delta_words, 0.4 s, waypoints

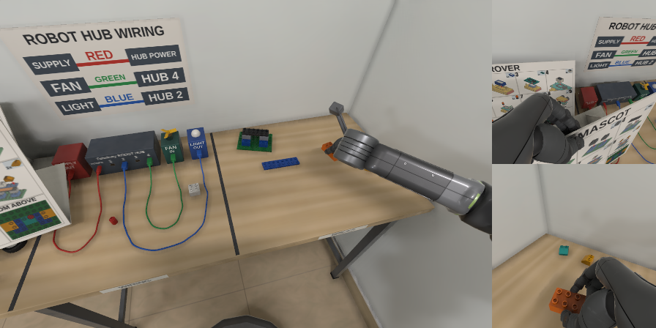R 277 480 502, -25 82 52, 90 0 44, 15, tips 15 26 124, 15 67 125, 7 45 63, -10 42 56, -22 41 51. L -637 221 244, 65 76 -2, 30 -29 -91, 0, tips 16 -40 124, 21 -53 125, 5 -51 124, -12 -48 121, -28 -50 110. Base. Head -9 45. Camera 572, 1 74 67, 100 -1 0

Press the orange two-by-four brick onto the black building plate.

R left 106 away 60 ccw 26 close 15t501518495i502483495m500500500r500500500l500500500 L up 1 tipaway 0t501463478i497525486m500508495r502507496l500499500 B500500500 E500500
